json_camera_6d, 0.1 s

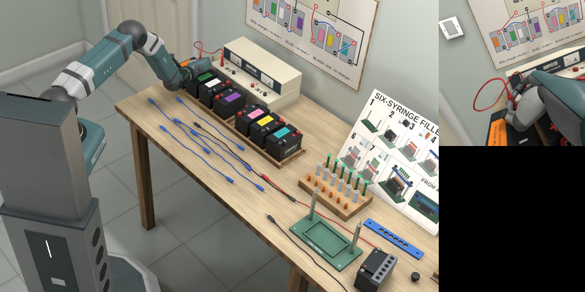R -75 -346 2335, -5 -34 94, 98 -21 -2, 3, tips 21 34 105, 18 59 108, 7 45 63. Base. Camera 2226, 2 -73 -68
{"arm": {"position": [-0.075, -0.346, 2.335], "rotation": [-0.202, -0.918, -0.340, 0.978, -0.208, -0.019], "gripper": 0.003, "thumb": [0.021, 0.034, 0.105], "index": [0.018, 0.059, 0.108], "middle": [0.007, 0.045, 0.063]}, "base": [0.000, 0.000, 0.000]}

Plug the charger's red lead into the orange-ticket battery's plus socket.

{"arm": {"position": [-0.075, -0.346, 2.333], "rotation": [-0.202, -0.917, -0.343, 0.978, -0.208, -0.020], "gripper": 0.012, "thumb": [0.019, 0.026, 0.106], "index": [0.017, 0.067, 0.107], "middle": [0.007, 0.043, 0.069]}, "base": [0.000, 0.000, 0.000]}
